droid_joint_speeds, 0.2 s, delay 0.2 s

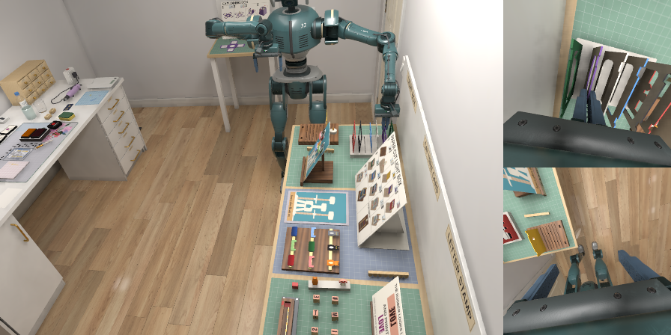R joints 118 30 -94 102 -65 95 -108, 407 -88 407, 0 0 -100, 0 -100 0, 110. L joints 85 57 -107 62 99 -70 4, 516 477 124, 0 -1 -100, 1 -100 1, 4. Torso joints 479. Base. Camera 2141 245 1283, -73 -22 -65, -17 98 -13

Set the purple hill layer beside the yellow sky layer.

[0.00, 0.01, 0.00, 0.01, 0.00, 0.00, 0.00, 0.00, 0.13, 0.07, 0.03, 0.11, -0.04, -0.14, 0.05, 1.00, 0.000, 0.000, 0.000, 0.00]
